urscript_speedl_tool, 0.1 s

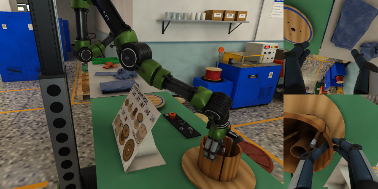R 283 468 562, -8 100 -4, -74 -9 -67, 3, tips 0 -10 145, 12 10 146, -12 11 147. L -166 240 1504, 15 97 17, -52 -7 85, 109, tips 0 64 146, 12 -62 147, -12 -62 147. Base. Camera 1385, 0 36 93, 100 -1 0

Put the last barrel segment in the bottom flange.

speedl(in_tool([0.000, 0.000, 0.000, 0.00, 0.00, 0.00]), a=5) # right
rq_move(238) # right
set_thumb([0.000, -0.019, 0.002]) # right
set_index([0.000, 0.018, 0.002]) # right
set_middle([0.000, 0.019, 0.002]) # right
speedl(in_tool([-0.029, -0.070, 0.136, 0.42, 0.16, 0.03]), a=5) # left
rq_move(72) # left
set_thumb([0.000, -0.040, 0.000]) # left
set_index([0.000, 0.040, -0.001]) # left
set_middle([0.000, 0.040, -0.001]) # left
set_base([0.000, 0.000, 0.00])
